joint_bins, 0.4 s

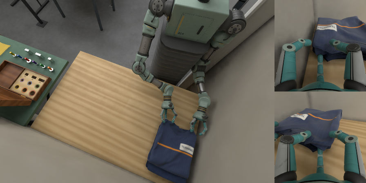R joints 43 11 -94 79 -21 -75 -113, 593 41 888, 96 21 -19, 9 -86 -50, 56, tips 0 -37 146, 31 18 145, -31 18 146. L joints 8 -3 16 86 -136 32 -127, 621 248 887, 97 -13 -21, -1 -87 49, 56, tips 0 37 146, 31 -18 146, -30 -17 146. Torso joints 486. Base. Camera 744 -195 1822, -33 -4 -94, -23 97 4

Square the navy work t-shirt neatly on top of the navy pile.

130 130 130 134 132 126 124 90 128 125 130 134 131 131 123 131 130 130 124 132 135 115 137 132 88 128 129 129 129 128 130 127 127 130 129 128 128 128
